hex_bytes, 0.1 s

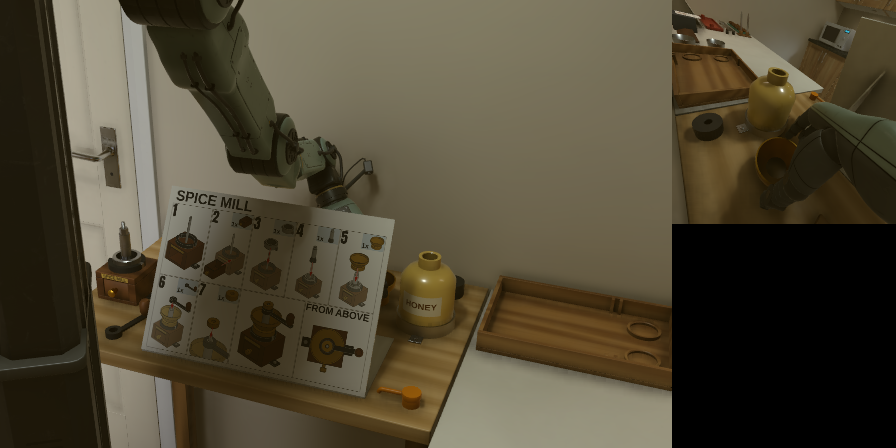R 88 794 1446, 30 95 8, 28 -1 -96, 67, tips 20 -2 149, 20 114 150, 8 53 89, -13 48 80. Base. Camera 848, 1 43 90, 100 -2 0

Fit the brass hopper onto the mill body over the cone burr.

7FC80180A8028017F274C800800800800800800800800800800800800800800800
